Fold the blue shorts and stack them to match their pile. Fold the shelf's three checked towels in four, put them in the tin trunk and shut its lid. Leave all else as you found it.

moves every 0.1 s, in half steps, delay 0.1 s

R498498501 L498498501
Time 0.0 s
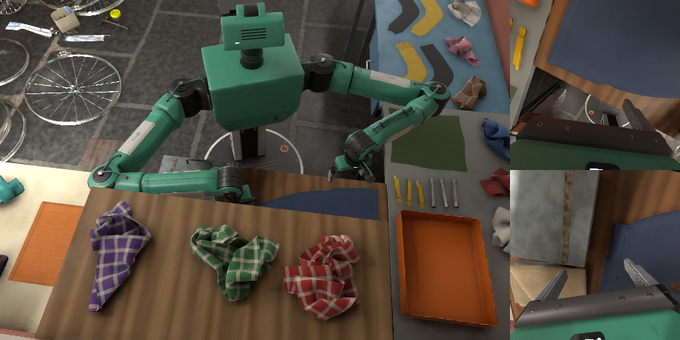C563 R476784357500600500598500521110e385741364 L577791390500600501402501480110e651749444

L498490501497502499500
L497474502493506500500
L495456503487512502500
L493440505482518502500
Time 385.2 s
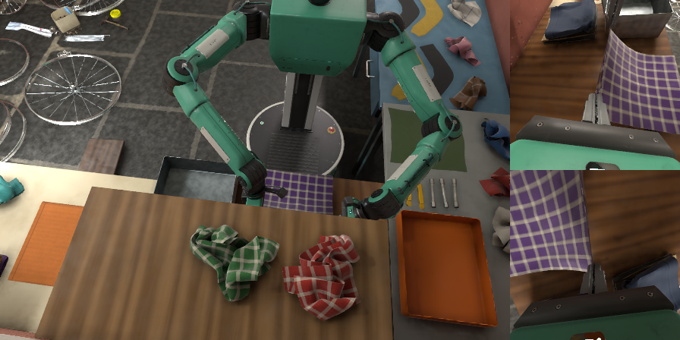C563 R497789353510596475485477404002e438707438 L552787341431572493515524596002e653751414

hold
hold
hold
hold
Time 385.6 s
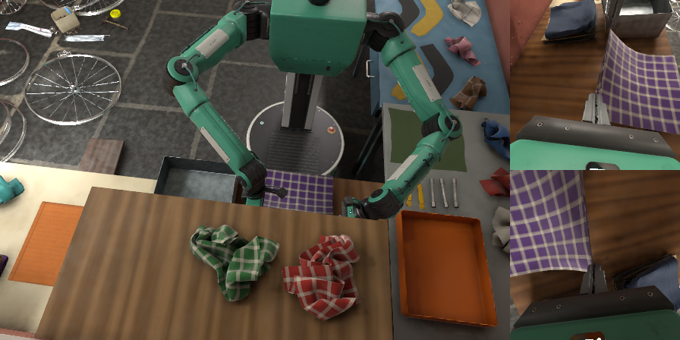C563 R497789353510596475485477404002e438707438 L552787341431572493515524596002e653751414

hold
hold
hold
hold
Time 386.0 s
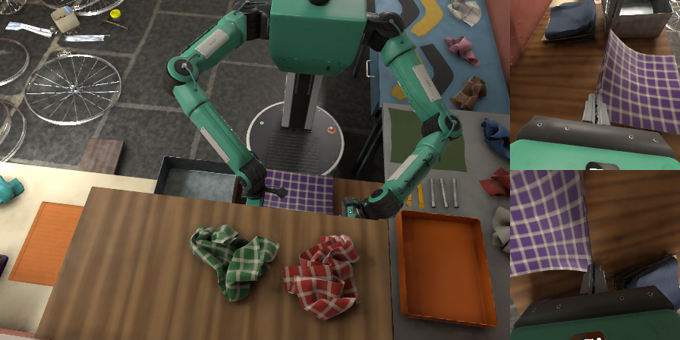C563 R497789353510596475485477404002e438707438 L552787341431572493515524596002e653751414

hold
hold
hold
hold
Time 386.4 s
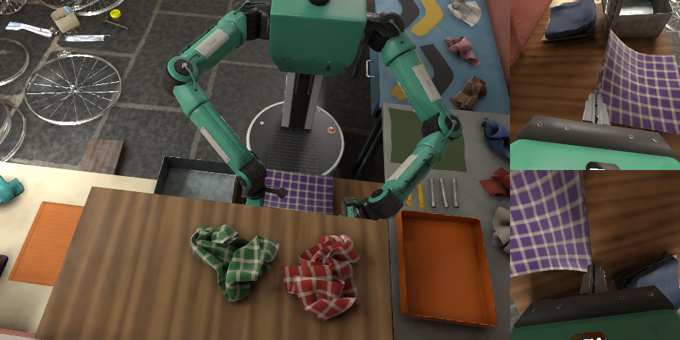C563 R497789353510596475485477404002e438707438 L552787341431572493515524596002e653751414

hold
hold
hold
hold
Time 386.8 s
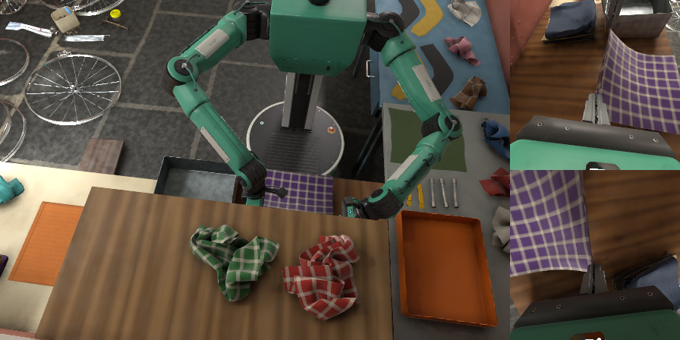C563 R497789353510596475485477404002e438707438 L552787341431572493515524596002e653751414

hold
hold
R499498498 L500498500497500499500
R498498494497500499500 L499498496496500501500
R499500491496500501500 L499498491496500501500
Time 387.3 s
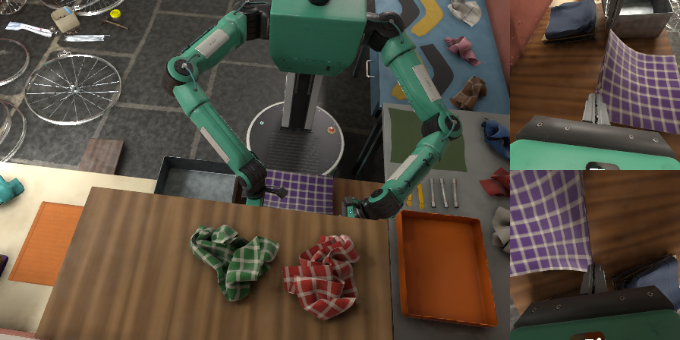C563 R497789353510596475485477404002e439707438 L552787341431572493515524596002e653751414

R499500488494500502500 L498500489496500501500
R499500488494500502500 L498500489496498501500
R498498489496500501500 L499500491496498501500
R497498492496500501500 L500498493496500501500
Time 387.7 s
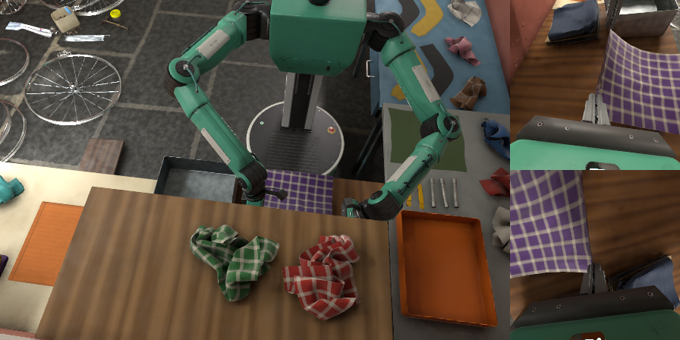C563 R497790350510595472485473405002e439708437 L552788339431571490515527595002e652752414

R497498495 L499498496
hold
hold
hold
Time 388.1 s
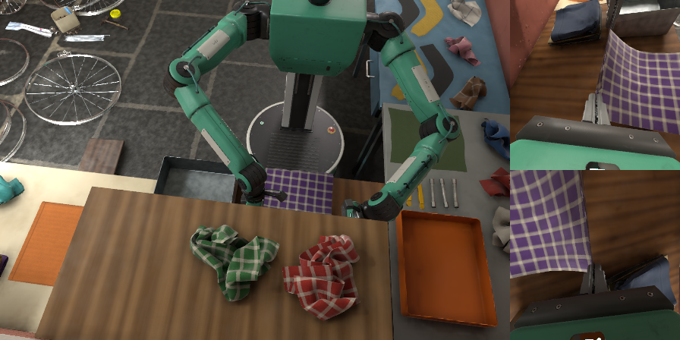C563 R496790349509595470486472405002e440708437 L551788337430571489515529595002e651752414

hold
hold
hold
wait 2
R507498495499502503500 L513498501499500503500
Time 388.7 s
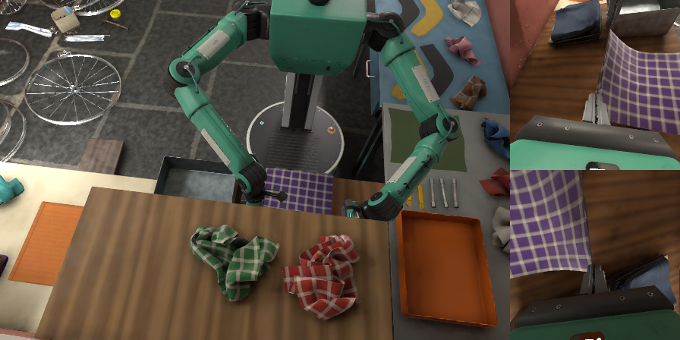C563 R497790349509595470485472405002e440708437 L552788337430571489514529595002e651752414

R514500493499502506500 L524500503497502507500
R517498515499502506500 L523498520491502508500
R512494543498500504500 L518496541485502506500e547510526
R506492559497500502500 L514492556479502505500e557508534
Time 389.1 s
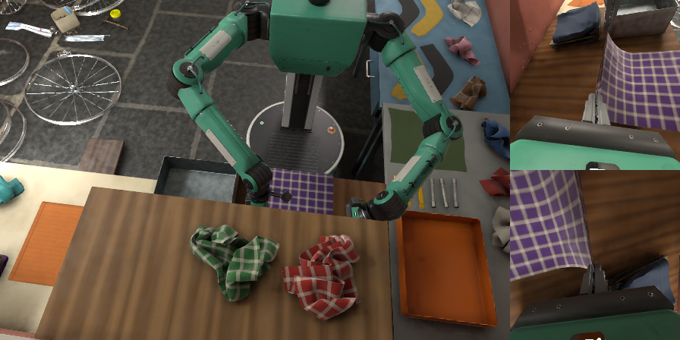C563 R499790350506595470485471405002e442707436 L555788340427567487514533593002e655754416

R506494562496500501500 L509494559479500505500e555506535
R506498562 L509496556479500505500
R506498562497500499500e482478517 L509498556478500503500
R506498562496500501500 L511498558478500503500
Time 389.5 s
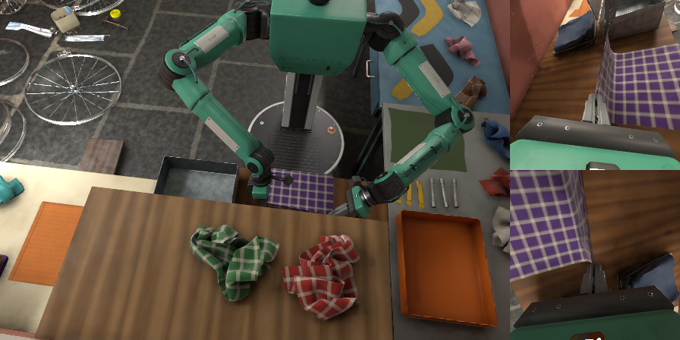C563 R501789363506594467485468406002e437702440 L558787352425562477513548587002e668755424

R506498562 L512500560478500503500
R504504560497500502500 L511504558479500502500
R503508558494500502500 L509510556479500502500
R503512558491500501500 L509512556479500502500
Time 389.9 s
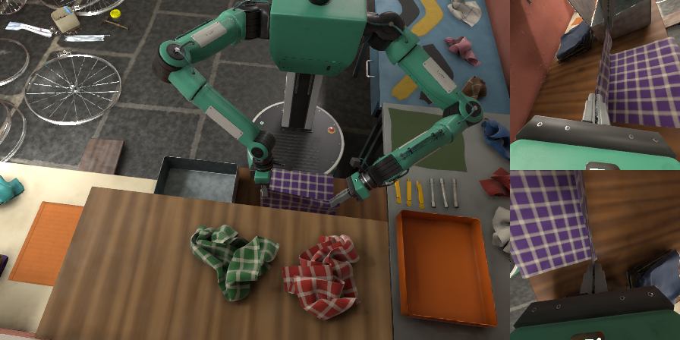C563 R503790375505593464486465407002e433698444 L560788364423556468512561578002e678755432

R503512558491500501500 L509514556479500502500
R504514560492502503500 L511514558479500502500
R505516557492502503500e495502503 L509516556481500501500
R504522555492500503500e496508501 L510522554479502495500
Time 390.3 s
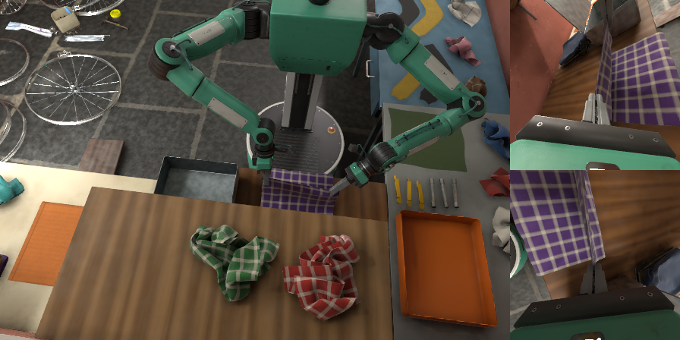C563 R505792387504591458486459410002e430698447 L562791376422549461511572568002e685758441

R504526553492500503500e492518498 L510528551478504486500
R504530553491500501500e495526496 L510532551478504481500
R503532554491500501500 L509534549476504482500
R503532551492500503500 L511536548477504484500
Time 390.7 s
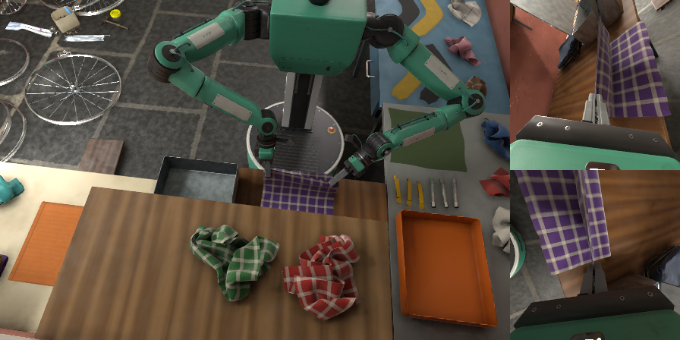C563 R507798398504588453486453413002e429701447 L563797387425549456520581556002e689763448

R504534548492500503500 L510536546475504485500
R504534541494502502500e494554492 L510536539477504491500
R501532533494502502500e486564497 L509534530481502496500
R500524524 L507526522486500497500
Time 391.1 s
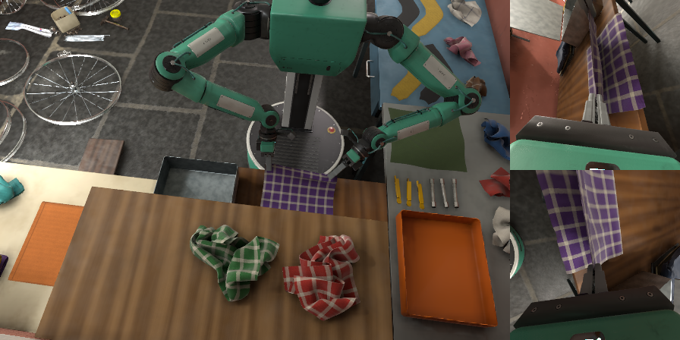C563 R508805408503586448486449415002e428709445 L565804397426546451527587541002e691769456

R498516518497500502500 L506520515491500497500
R497508509498500501500 L505510507
hold
L503502498499498498500
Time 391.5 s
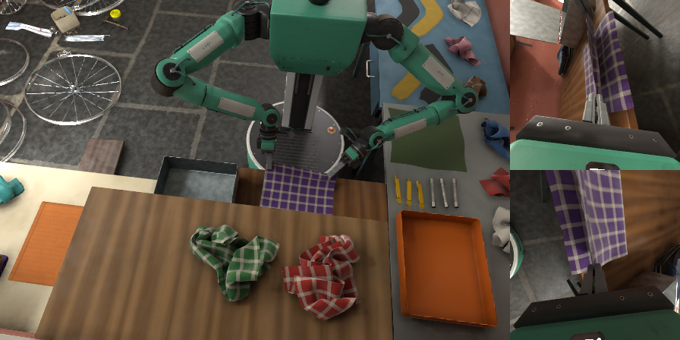C563 R509808411503585447487448416002e427716445 L565807400426544449528589535002e692772461

hold
hold
R498504504 L504504502497500499500
R499508506498500501500 L503510505494500499500
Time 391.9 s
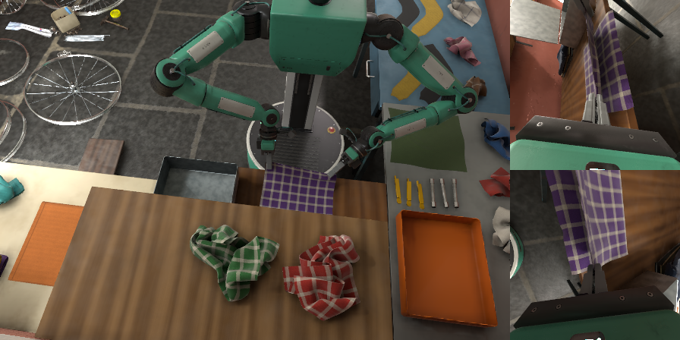C563 R509808411503585447487448416002e426716445 L565808400426543449528589535002e692773461

R502512506 L504516509493500497500
R504516509497500502500 L505518514491502497500
R505518511 L505520514489502498500
R504518509 L503522512490502500500
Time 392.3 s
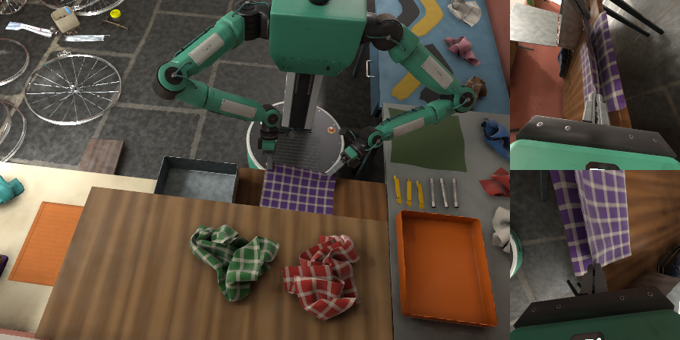C563 R509811412502584446487446417002e427719444 L566811402425541448530591529002e692775464

R503516508497500499500 L502520513492502498500
R501514509 L503516512492502498500
R500510507497500499500 L502512511493502500500
R502508506 L502508506
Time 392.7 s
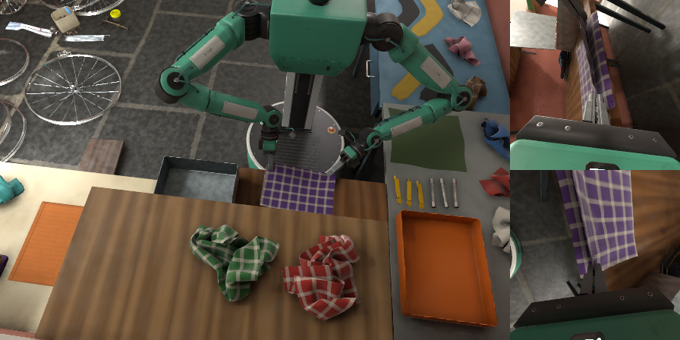C563 R510815413502583445487445417002e428723443 L566815404424538447530592523002e692778469

R501504504498500501500 L501504502
R498500501
L499498503
hold
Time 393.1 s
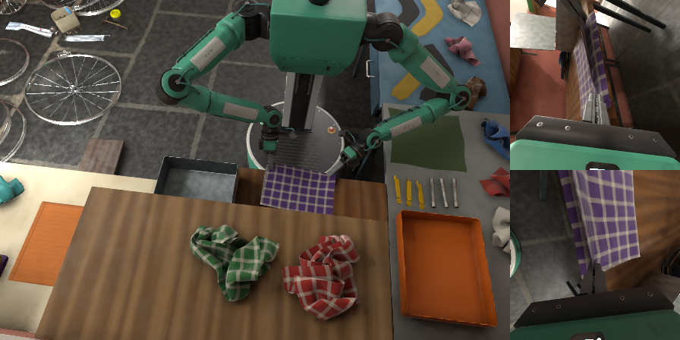C563 R510816414502583444487445418002e429725443 L567816405424537446530593522002e692779470

hold
hold
R499496503500500500516 L501496502500500500514
L500494500
L498494501
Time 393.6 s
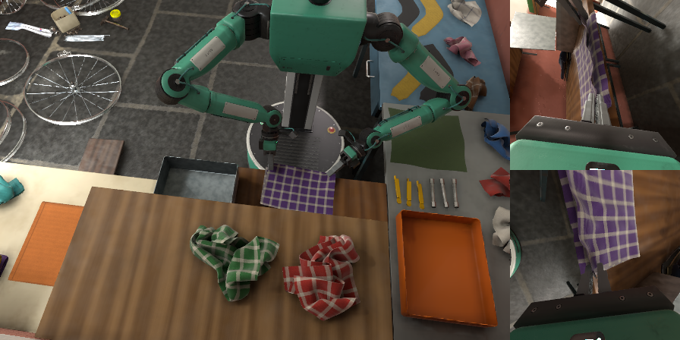C563 R510815414502583444487445418018e429724443 L567816405424537447530593522014e692779470

R497496502 L499496503
R485494506 L505494507
R468492510500500500503 L508494509
R456480510504500499500e448494545 L513494513
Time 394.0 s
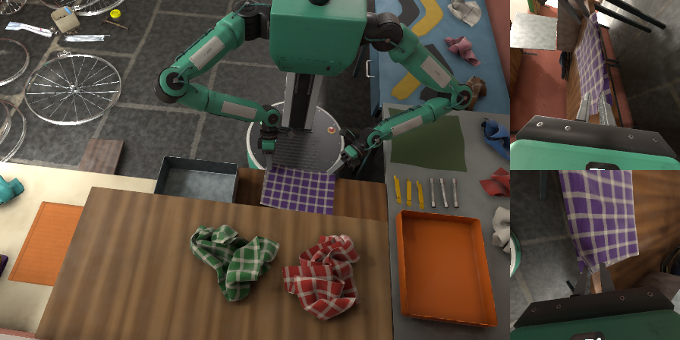C563 R508815414502583444487445418021e427724444 L567815405424538447530593522016e693778470

R455466509509502499507e439496556 L517494518
R470448499518502498500e457468544 L520494518
R488436486523498499504e486440522 L521494517
R509440474524490500500e508434502 L523494516
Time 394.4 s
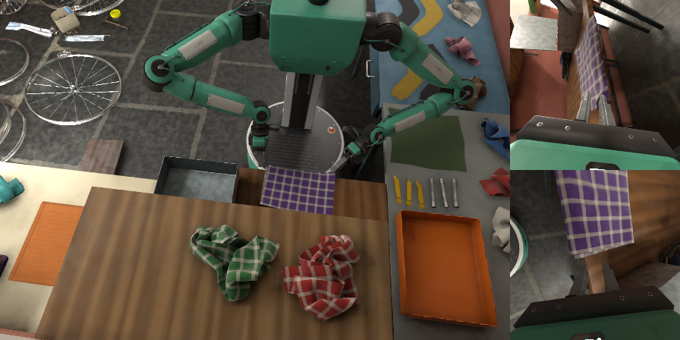C563 R501806415503588452486453413032e417721454 L571814408424538446530593522016e696776474

R524458474521482503504e526446485 L521494517497500499505
R530474473518476505500 L520498515
R533482470516472509503 L519500514500500500518
R535484469516472509500 L515508511
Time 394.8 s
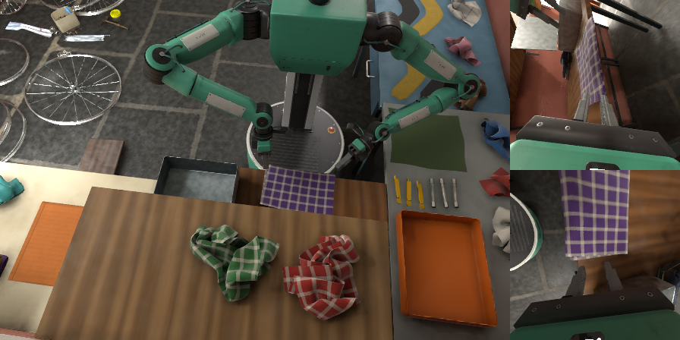C563 R505798409506594467501467406039e421709452 L576813411424537446530593521031e699772478

R535484469514470507503 L512512507500500500507
R533484470514470507500 L508512504
R531484471514470507503 L503508505
R533484470516470509500e546490468
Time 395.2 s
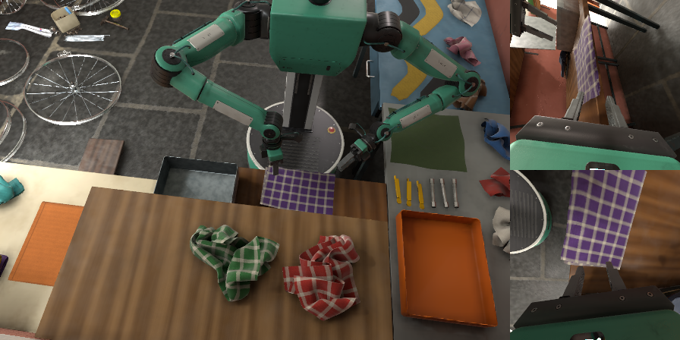C563 R513795402506598479523478405045e429704445 L578816412424537446530593522042e700772481

R533486470516470509504e551492468 L499500503
R533486470514470507500
R531484471514470507503
R531484471514470507500
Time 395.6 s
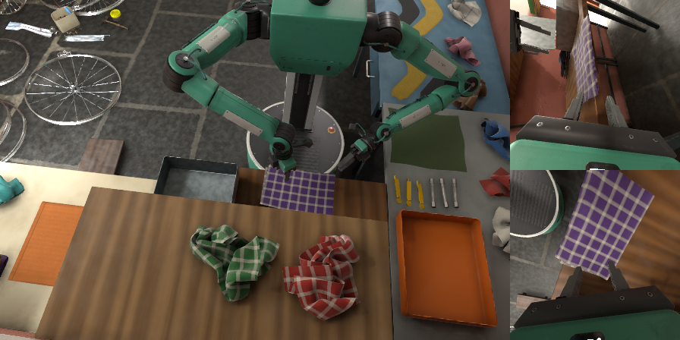C563 R520793395504600492545491411052e440703438 L578816413424537446530593522042e700772482

R531486471513470508500
R534494472508470504500
R535504474502468503500
R535510474500466500500
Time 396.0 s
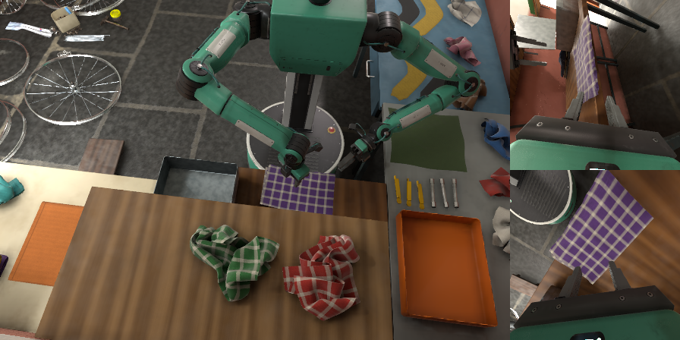C563 R527791388500600501564501423052e450705432 L578816412424537446530593522042e700772482

R538510474499466498500
R538510474499466498500
R536510475498466501500
R535510474498466501500
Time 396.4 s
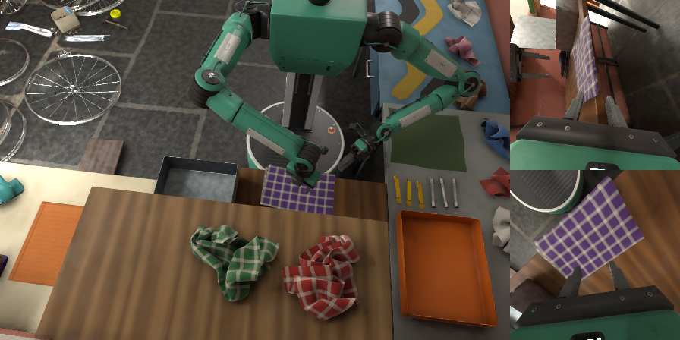C563 R535793382500600501582500442052e459709428 L578816413424537446530593522042e700772482

R537508472499466498500
R535510474499466498500e546520486
R535510476500466500500e550514488
R533508477498468501500e548516489
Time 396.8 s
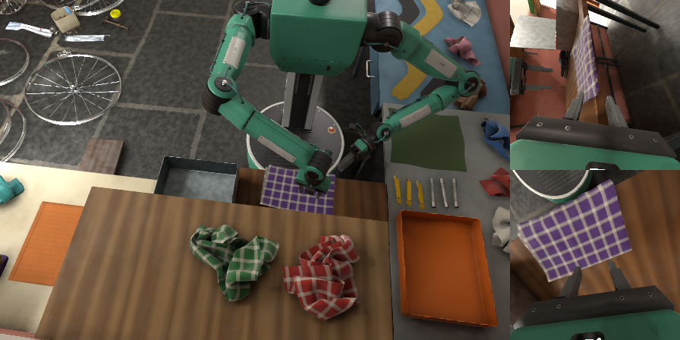C563 R543796375500600501594500465052e468714425 L578816412424537446530593522042e700772482

R528508481497474499500
R520504486499480498500
R513502491500486500500
R507500495500494500500
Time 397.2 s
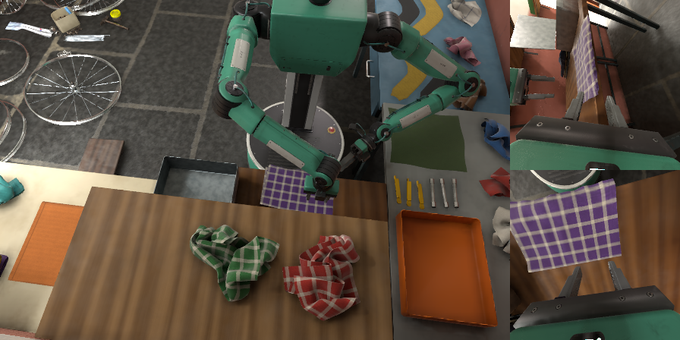C563 R549798371500600501599500483052e476717423 L578816412424537446530593522042e700772482

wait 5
L498498501
hold
hold
hold
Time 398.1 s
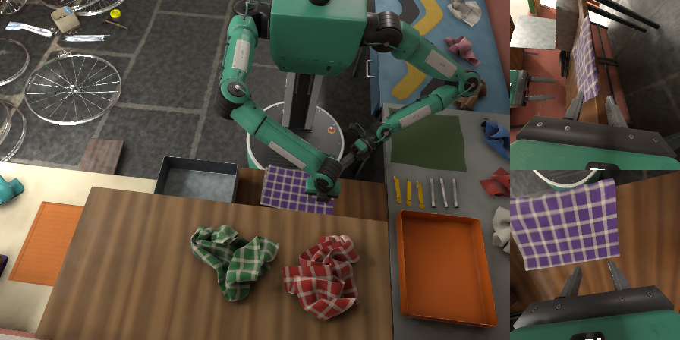C563 R550798371500600501599500484052e477717423 L578816412424537446530593522042e700772482

L494502499
L491506497500500500497
L485510496
L482512495
L480510492
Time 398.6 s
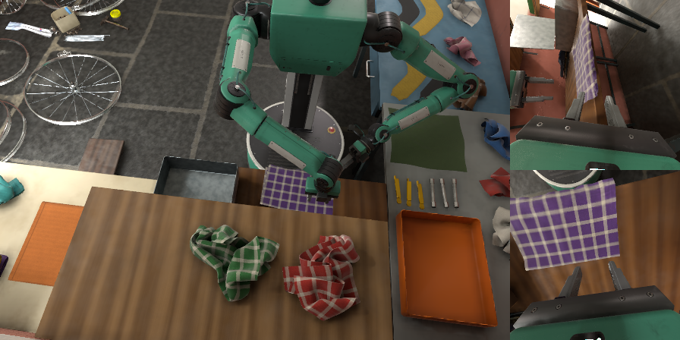C563 R550798371500600501599500484052e477717423 L577818412424537446530593522039e699774481

L480508489
L478504489
L478500489
L480498489
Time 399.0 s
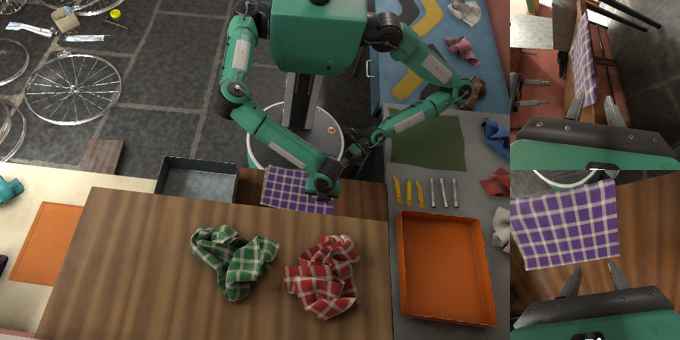C563 R550798371500600501599500484052e477717423 L572820409424537446530593522039e695778477

L483498490
L488498493
L491500497500500500489
hold
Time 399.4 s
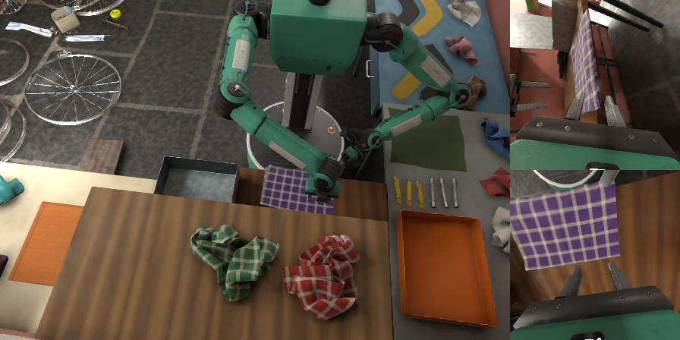C563 R550798371500600501599500484052e477717423 L569820407424537446530593522039e693780474

L499500503500500500483
hold
L501500502500500500491
L502500503
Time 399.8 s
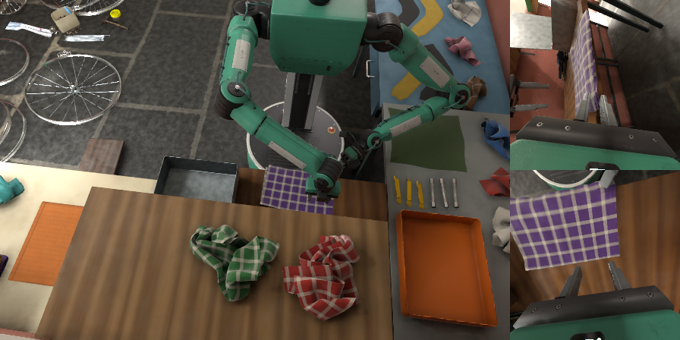C563 R550798371500600501599500484052e477717423 L569820407424537446530593522019e693780474

L502500503497500499495
L502502503499500498495
L504508502502500499500
hold
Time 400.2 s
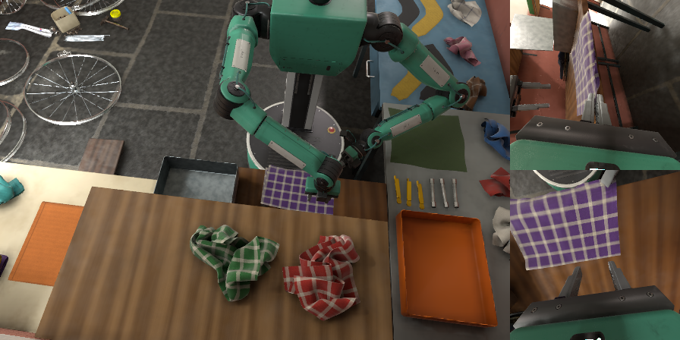C563 R550798371500600501599500484052e477717423 L569820407424536446530593521004e693780475

hold
L501508502502498496490
hold
hold
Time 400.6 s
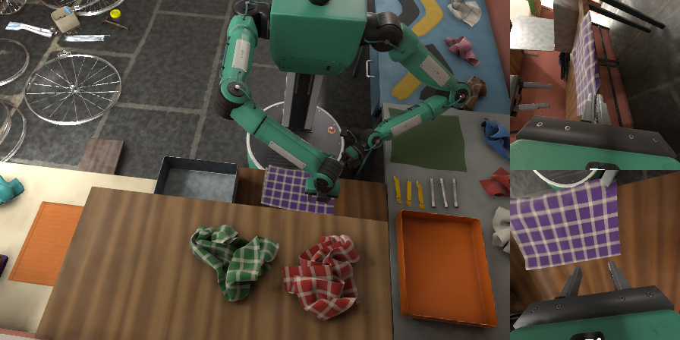C563 R550798371500600501599500484052e477717423 L569820407423536446529593520004e693781475

hold
R504504499 L504512502505500494521
R511510498 L505514504507500493531
R515518494 L505510504
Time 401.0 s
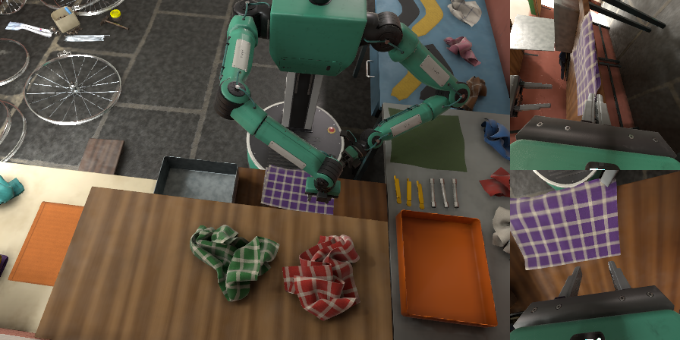C563 R550798371500600501599500484052e478718423 L569820407424537446530593521011e693780475

R520520494 L503500505
R523522494 L507498510
R524524493500500500497 L513496513
R522526493500500500497 L521496517
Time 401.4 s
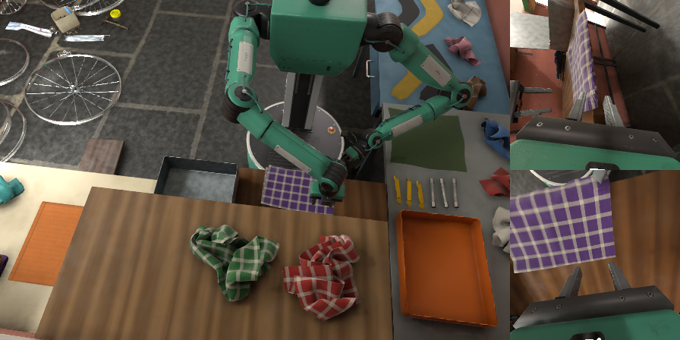C563 R555803369500600501599500484052e483721422 L571821408425539447532592523034e694779474

R520526494 L526494521
R515526497 L526494524
R509524499 L521494520
R504518499 L517496515
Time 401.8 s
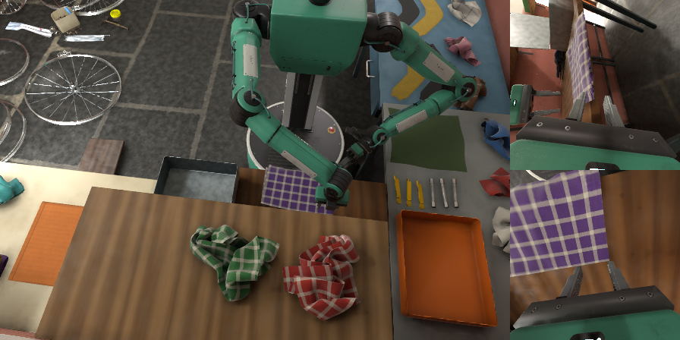C563 R559809367500600501599500484049e489726422 L576820411425539447532592523034e698775479

R503514501 L511498509
L505498507
R500500500
hold
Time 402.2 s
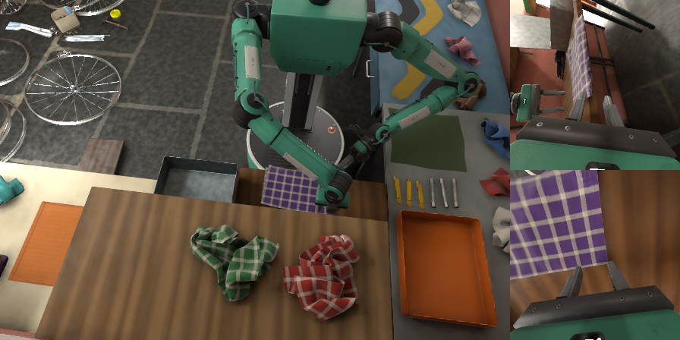C563 R560812367500600501599500484049e491729422 L579820413425539447532592523034e700773482

hold
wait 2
L499498503504498502500
L499498503509496506500
L498500501511494509500e499498496
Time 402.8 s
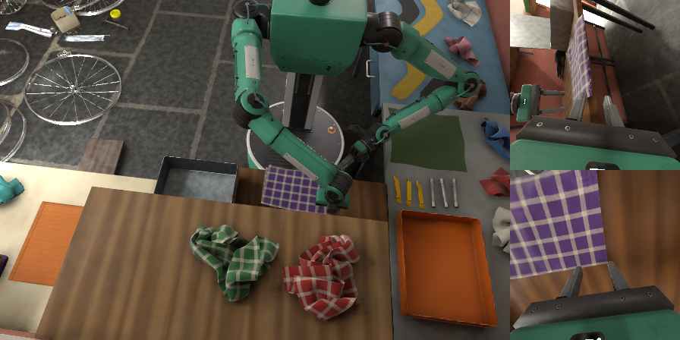C563 R560812366500600501599500484049e491729422 L579820413425540447531592524034e700773482

L498500501516490513500
L498498501522488514500
L499498503527488518500e501496494
L499498503529486521500e501496494
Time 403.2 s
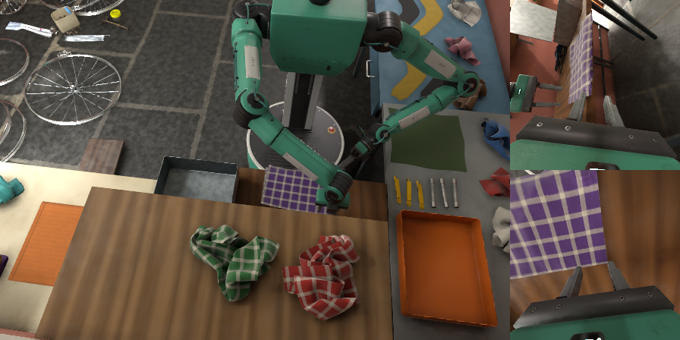C563 R560812366500600501599500484049e491729422 L579820413425540447521590538034e700773482

L499498503533482524500e501498497
L498498501535480527500e501500497
L498498501539480529500
L499498503542478530500e501498497
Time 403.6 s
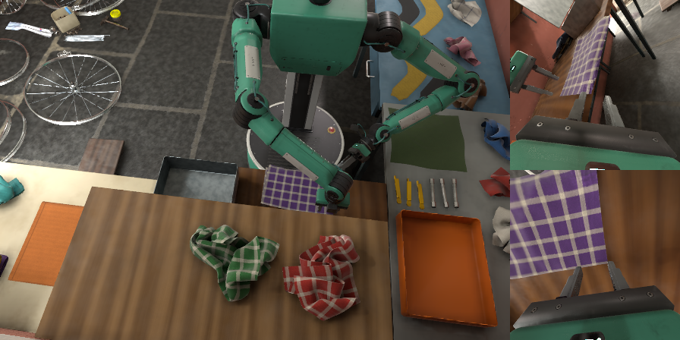C563 R560812366500600501599500484049e491729422 L579820413425539447500580560034e700772482

L499498503546476532500e499498496
L498498501547474533500e499500496
L498498501549474537500e499500498
L499498503550474538500e501498497
